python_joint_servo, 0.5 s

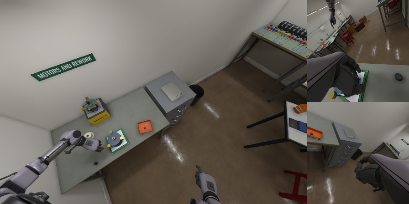R joints -44 -7 134 -1 -53 -7, 231 -251 246, 0 0 -100, 100 0 0, 0, tips 32 78 94, 26 110 121, 5 41 64, -11 37 59, -27 36 54. L joints -29 49 89 91 -65 -107, 188 455 134, 0 1 -100, -6 100 1, 33, tips 15 -23 125, 23 -71 125, 5 -71 125, -11 -40 66, -27 -38 60. Torso joints 702. Base. Camera 223 21 1019, 47 15 -87, 31 -95 0
right.servo_j([-0.765, -0.126, 2.335, -0.025, -0.927, -0.114])
right.gripper.move(0.000)
right.move_thumb(0.032, 0.078, 0.094)
right.move_index(0.026, 0.110, 0.121)
right.move_middle(0.005, 0.041, 0.064)
right.move_ring(-0.011, 0.037, 0.059)
right.move_little(-0.027, 0.036, 0.054)
left.servo_j([-0.503, 0.863, 1.554, 1.583, -1.142, -1.861])
left.gripper.move(0.033)
left.move_thumb(0.015, -0.023, 0.125)
left.move_index(0.023, -0.071, 0.125)
left.move_middle(0.005, -0.071, 0.125)
left.move_ring(-0.011, -0.040, 0.066)
left.move_little(-0.027, -0.038, 0.060)
torso.move(0.702)
base.move(0.000, 0.000, 0.000)

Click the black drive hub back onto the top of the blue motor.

right.servo_j([-0.765, -0.130, 2.334, -0.030, -0.926, -0.116])
right.move_index(0.027, 0.110, 0.121)
right.move_middle(0.005, 0.040, 0.064)
right.move_ring(-0.011, 0.038, 0.058)
left.servo_j([-0.876, 0.865, 1.511, 2.190, -0.396, -1.803])
left.move_thumb(0.015, -0.023, 0.124)
left.move_little(-0.027, -0.038, 0.059)
